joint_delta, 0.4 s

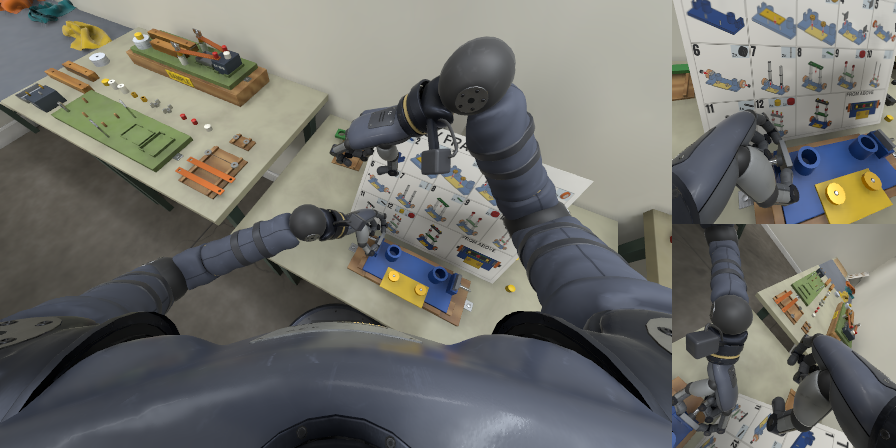R joints 49 27 -35 129 68 -98 -2, 409 -54 262, 10 -2 -99, 28 96 1, 30, tips 16 15 107, 16 78 108, 6 43 74, -10 40 66, -22 39 59. L joints 28 24 -66 116 35 -52 61, 339 -116 68, -36 -57 -74, -88 47 7, 22, tips 15 -21 106, 17 -72 108, 6 -45 64, -10 -43 56, -22 -41 51. Torso joints 642. Base. Head 0 63. Camera 113 0 613, 45 0 -89, 0 -100 0

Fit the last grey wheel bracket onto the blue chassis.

R500500500500500500500499t500500500i500500500m500500500r500500500l500500500 L469515496498458561479485t500496498i501505498m500500499r500500500l501500500 B500500500
